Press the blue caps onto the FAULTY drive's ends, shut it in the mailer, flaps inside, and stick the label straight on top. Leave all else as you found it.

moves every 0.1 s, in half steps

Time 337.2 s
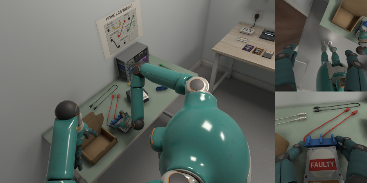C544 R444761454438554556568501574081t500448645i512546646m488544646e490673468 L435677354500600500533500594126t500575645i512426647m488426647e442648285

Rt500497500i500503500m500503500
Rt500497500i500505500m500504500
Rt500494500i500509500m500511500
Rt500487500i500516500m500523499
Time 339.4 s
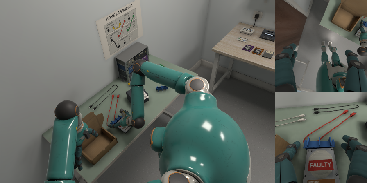C544 R445758454438555556568501574114t500434645i512565646m488564647e491670469 L435677354500600500533500594126t500575645i512426647m488426647e442648285

R499438506
R506428519493508505500
R512420537483524512500
R518424556474538519500
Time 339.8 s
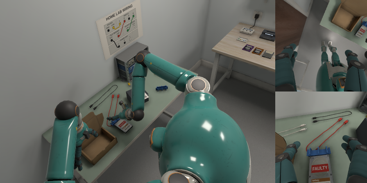C544 R446743459440556558573508568114t500434645i512565646m488564647e497658475 L435677354500600500533500594126t500575645i512426647m488426647e442648285

R523430565469544523500
R527440567469548527500
R531448568469548527500
R533454568469548529500
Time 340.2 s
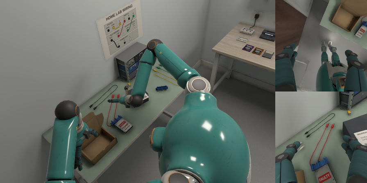C544 R452731471449559563586533539114t500434645i512565646m488564647e514651486 L435677354500600500533500594126t500575645i512426647m488426647e442648285

R535460566471548529500
R538464564473550529500
R538468560473550529500
R540474556475548530500
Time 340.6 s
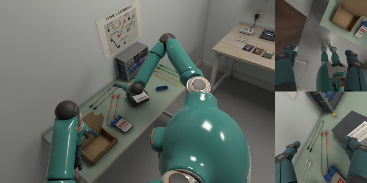C544 R461722486460564566581558493114t500434645i512565646m488564647e530648493 L435677354500600500533500594126t500575645i512426647m488426647e442648285

R543478555477550532500
R545480553477550532500
R545484551477550532500e561492508
R545490547479550532500
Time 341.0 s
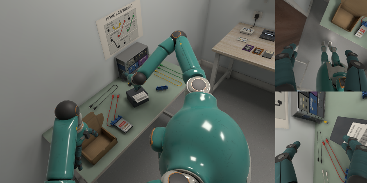C544 R471718498470568567556570455114t500434645i512565646m488564647e545647496 L435677354500600500533500594126t500575645i512426647m488426647e442648285

R546494545481550532500
R548496543481550532500
R550500541481550532500
R550504537481550532500
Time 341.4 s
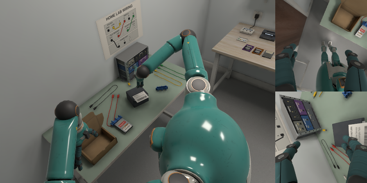C544 R481717507478571567516570430114t500434645i512565646m488564647e557648497 L435677354500600500533500594126t500575645i512426647m488426647e442648285

R551508535483550532500
R549512533484550535500
R549516531484550535500
R551520527485552533500
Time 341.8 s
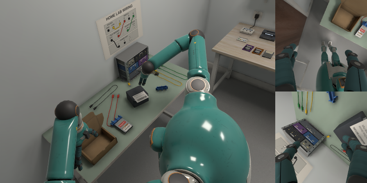C544 R492720514484575564471559424114t500434645i512565646m488564647e568649496 L435677354500600500533500594126t500575645i512426647m488426647e442648285

R552524525485552533500
R552526523485552533500
R552530523487552533500
R552534522487552533500
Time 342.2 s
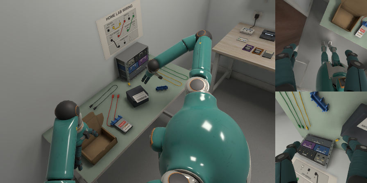C544 R503726519490579561431539438114t500434645i512565646m488564647e577649494 L435677354500600500533500594126t500575645i512426647m488426647e442648285

R550538517489552533500
R549544515489552533500
R547552513488552535500
R545564513491548531500
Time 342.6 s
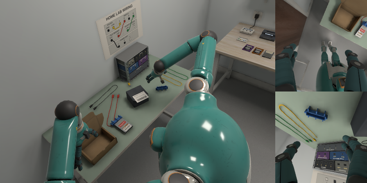C544 R514735523493582557406514469114t500434645i512565646m488564647e582649492 L435677354500600500533500594126t500575645i512426647m488426647e442648285

R539578508491540525500
R528580505494526517500
R512566503497512508500
R502544498
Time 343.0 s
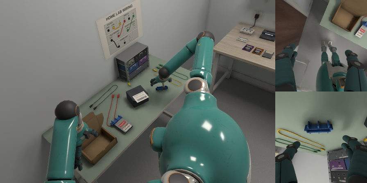C544 R520751524494583555401500489114t500434645i512565646m488564647e578651494 L435677354500600500533500594126t500575645i512426647m488426647e442648285

R500520498
hold
hold
hold
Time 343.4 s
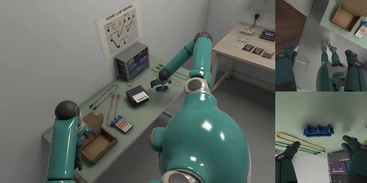C544 R520754524494583555401500489114t500434645i512565646m488564647e576652495 L435677354500600500533500594126t500575645i512426647m488426647e442648285

R506514497t500505500i500494500m500496500
R515528495500502500500
R513534495t500505500i500494500m500496500
R504530498500502500500i500494500m500496500
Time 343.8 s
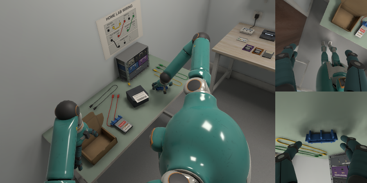C544 R522759523494583555401500490104t500439645i512559646m488560647e574653496 L435677354500600500533500594126t500575645i512426647m488426647e442648285

R502524500t500502500i500494500m500496500
R500514500t500502500i500494500m500495500
R500506498t500503500i500494500m500495500
Rt500503500i500494500m500495500
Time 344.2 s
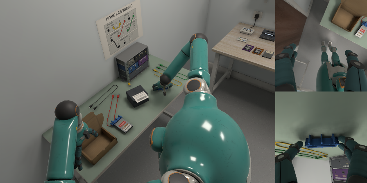C544 R522762523495583555400500490095t500442646i512552646m488555647e571654497 L435677354500600500533500594126t500575645i512426647m488426647e442648285

Rt500504500i500494500m500495500
Rt500504500i500494501m500495500
Rt500504500i500494501m500495500
Rt500504500i500494500m500495500
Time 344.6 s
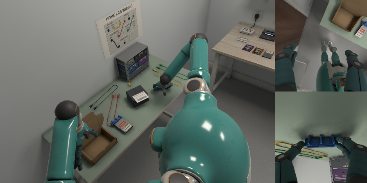C544 R522762523495583555400500490085t500446646i512546647m488549647e571654497 L435677354500600500533500594126t500575645i512426647m488426647e442648285

Rt500504500i500495500m500495500
Rt500499500i500500499m500495500
Rt500499500i500501500m500495500
Rt500504500i500498500m500499500
Rt500509500i500495500m500498500
Rt500513500i500492500m500496500
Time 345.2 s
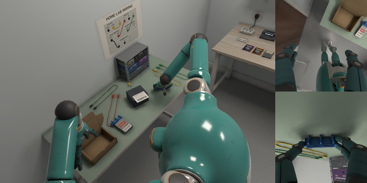C544 R522762523495583555400500490081t500448645i512545646m488546647e571654497 L435677354500600500533500594126t500575645i512426647m488426647e442648285

Rt500511500m500494500
Rt500511500i500490500m500492500
R500496500
R498472500498500498500
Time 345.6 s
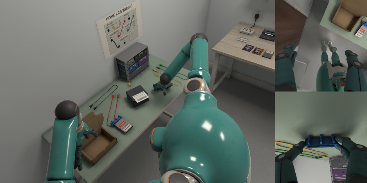C544 R522761523495583555400500490079t500449645i512545647m488545647e571654497 L435677354500600500533500594126t500575645i512426647m488426647e442648285

R494440495496498496500
R482412478487496487500
R469398454478494476500
R455404433471490467500
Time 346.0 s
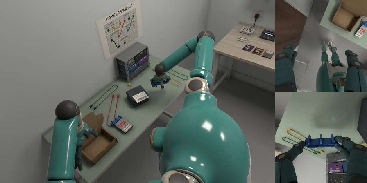C544 R518742516504589545402511486079t500449645i512544647m488544647e579650494 L435677354500600500533500594126t500575645i512426647m488426647e442648285

R444418418466486464500
R437440407461486466500
R432460398459486466500e390496515
R429478392455484465500e372494511
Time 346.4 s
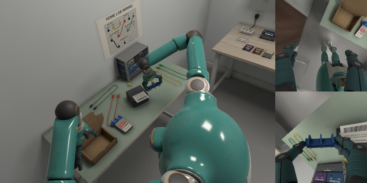C544 R505730495524595520410529469079t500449645i512545647m488544647e563649497 L435677354500600500533500594126t500575645i512426647m488426647e442648285

R427490392453484467500
R429500390451484471500
R429502390449484473500
R431506392448486475500
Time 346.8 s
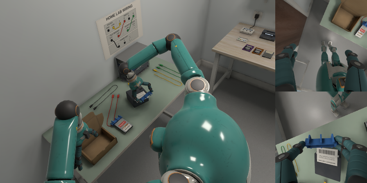C544 R490730471544589490422532446079t500449645i512545647m488544647e535651496 L435677354500600500533500594126t500575645i512426647m488426647e442648285

R431510392446488478500e390540470
R433522392446488482500e397550463
R436536397447490484500e402564458
R442558401451492487500
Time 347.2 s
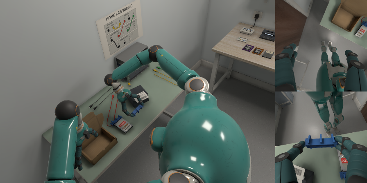C544 R476735448558572462431518430079t500449645i512545647m488544647e512662488 L435677354500600500533500594126t500575645i512426647m488426647e442648285

R447574412453494491500
R455584429458496494500
R467590446466498494500
R483578470480500498500e471572455
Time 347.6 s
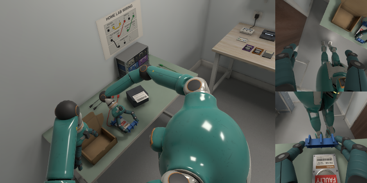C544 R468752433563555445434501425079t500449645i512545647m488544647e498684476 L435677354500600500533500594126t500575645i512426647m488426647e442648285

R495558491492500499500e487542472
R500530500e495518489
Re500506498
hold
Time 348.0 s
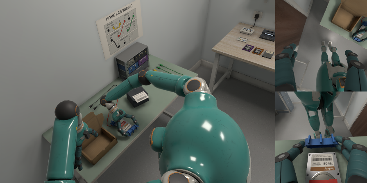C544 R467758433563555444434500425079t500449645i512545647m488544647e496690472 L435677354500600500533500594126t500575645i512426647m488426647e442648285

hold
R495508506498502500500
R491514509496504498500
R491514509
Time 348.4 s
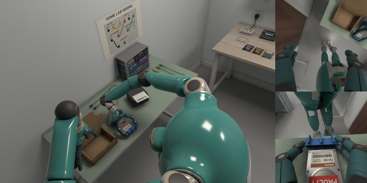C544 R466760434562553442432499426079t500449645i512545647m488544647e495692471 L435677354500600500533500594126t500575645i512426647m488426647e442648285

R493510505
R495508506
R498506504
R498502502
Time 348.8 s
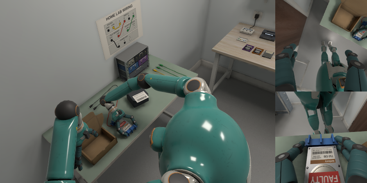C544 R465761435562553442432499426079t500449645i512545647m488544647e494694469 L435677354500600500533500594126t500575645i512426647m488426647e442648285

hold
hold
R500500498
R500500496
hold
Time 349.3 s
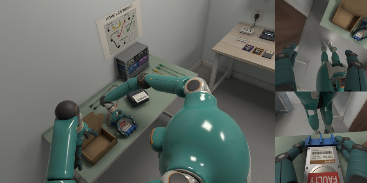C544 R465761435562553443432499426079t500449645i512545647m488544647e494694469 L435677354500600500533500594126t500575645i512426647m488426647e442648285

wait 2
Rt500506500i500495500m500497500
Rt500501500i500500501m500500501
Rt500498500i500502500m500502500
Rt500497500i500503500m500503500
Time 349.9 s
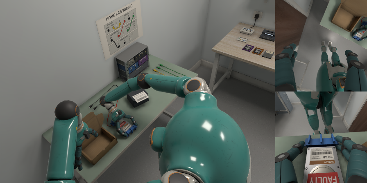C544 R465761435562553442432499426081t500448645i512546647m488546647e494694469 L435677354500600500533500594126t500575645i512426647m488426647e442648285

Rt500496500i500503500m500504500
Rt500493500i500509500m500509500
Rt500487500i500516500m500516500
Rt500489500i500516499m500515499
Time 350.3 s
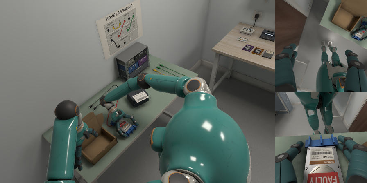C544 R465761435562553442432499426097t500440645i512554647m488554647e494694469 L435677354500600500533500594126t500575645i512426647m488426647e442648285

Rt500493500
hold
Rm500502500
hold
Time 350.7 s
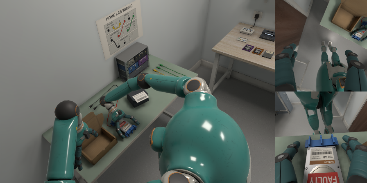C544 R465761435562553442432499426114t500433645i512565646m488564646e494694469 L435677354500600500533500594126t500575645i512426647m488426647e442648285

hold
Rt500501500
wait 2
R498500498
hold
R496500498
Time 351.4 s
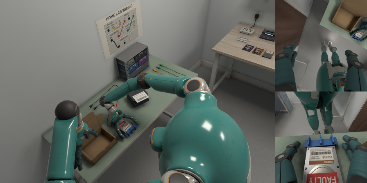C544 R465761434562553442432499426114t500434645i512565646m488565647e494694468 L435677354500600500533500594126t500575645i512426647m488426647e442648285

hold
R498496498
R498492498
R498484498
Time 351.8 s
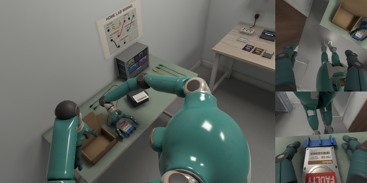C544 R464760434562553443432499426114t500434645i512565646m488565647e494694468 L435677354500600500533500594126t500575645i512426647m488426647e442648285

R500472500
R500458500498498504500
R502448496497494510500
R509444491494488523500e524442543
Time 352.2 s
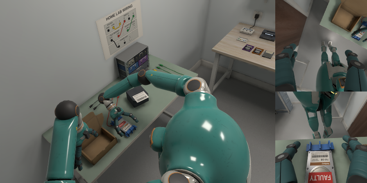C544 R465752433562555443434496425114t500434645i512565646m488565647e496688473 L435677354500600500533500594126t500575645i512426647m488426647e442648285

R522448480489478543500
R531456473488468555500
R535464469490462559500
R527470475490458559500
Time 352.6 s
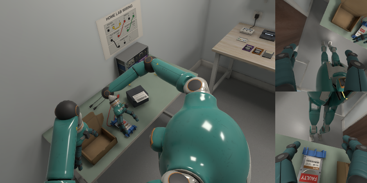C544 R470743429549572451458470414114t500434645i512565646m488565647e506675484 L435677354500600500533500594126t500575645i512426647m488426647e442648285

R509476489492454557500
R489486507496454554500e525470515
R474496519501452552500e517476510
R467504529503448551500e513486507
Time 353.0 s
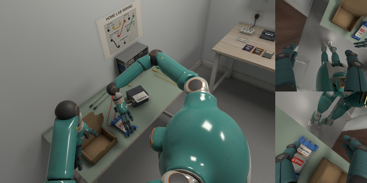C544 R469740429531587462505459409114t500434645i512565646m488565647e512669488 L435677354500600500533500594126t500575645i512426647m488426647e442647285

R467510531505446549500
R465508531509446547500
R465512531513444546500
R465514531516444542500
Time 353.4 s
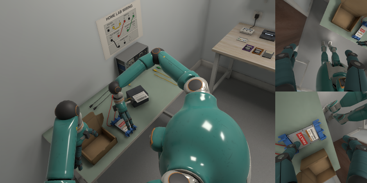C544 R461743436511597477554475420114t500434645i512565646m488565647e515668490 L435677354500600500533500594126t500575645i512426647m488426647e442648285

R465516531518448536500
R469522527517458528500
R480528518512470519500e500504500
R491526509507482511500
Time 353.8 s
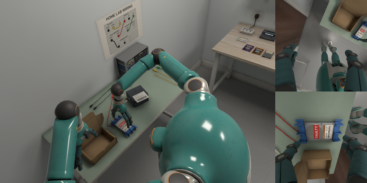C544 R454747442495599489580497440114t500434645i512565646m488565647e515669490 L435677354500600500533500594126t500575645i512426647m488426647e442648285

R496514504
hold
hold
hold
Rt500498500i500502500m500502500
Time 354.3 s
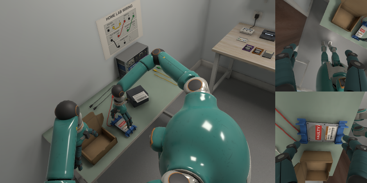C544 R453749443493599490582499442114t500434645i512565646m488565647e515670490 L435677354500600500533500594126t500575645i512426647m488426647e442648285

Rt500489497i500511498m500511497
Rt500477490i500524491m500524491
Rt500471484i500531485m500531485
Rt500473483i500527484m500527484
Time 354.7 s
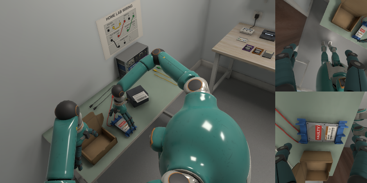C544 R453749443493599490582499442126t500410635i512591637m488591637e515670490 L435677354500600500533500594126t500575645i512426647m488426647e442648285

Rt500484488m500517489
Rm500508494
hold
Rt500499499
R500510500t500505504i500494503m500494503
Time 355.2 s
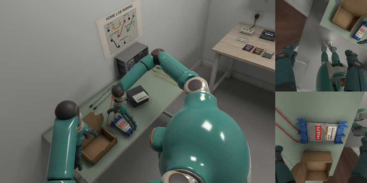C544 R453749443493599490582499442126t500399626i512601630m488602629e515670490 L435677354500600500533500594126t500575645i512426647m488426647e442648285

R502530498500502502500
R502546498500504502500t500505504i500494503m500494503
R500548498t500504504i500495503m500494503
R500540500i500494504m500495504
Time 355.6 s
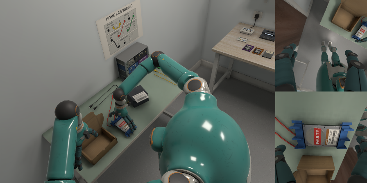C544 R453757442493599490581500441126t500404630i512593634m488593634e514674490 L435677354500600500533500594126t500575645i512426647m488426647e442648285

R500530500t500503503m500494504
R500518500t500505504i500495504m500495504
Rt500505504i500496503m500494504
Rt500505504i500496503m500495504
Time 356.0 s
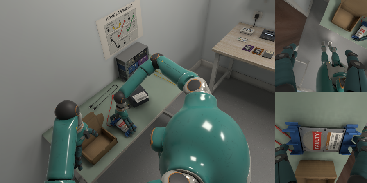C544 R453762442492599490581500441126t500409635i512587638m488587638e514677489 L435677354500600500533500594126t500575645i512426647m488426647e442648285

Rt500505503i500495503m500495503
Rt500505503i500495503m500495503
Rt500504503i500496503m500494503
Ri500496503m500496503
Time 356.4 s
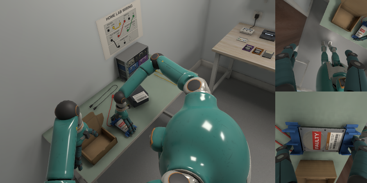C544 R454762442492599490581500441126t500414638i512582642m488581642e514676489 L435677354500600500533500594126t500575645i512426647m488426647e442648285

Rt500503502i500496502m500496502
Rt500504503i500495503m500497502
Rt500505503i500495503m500495503
hold
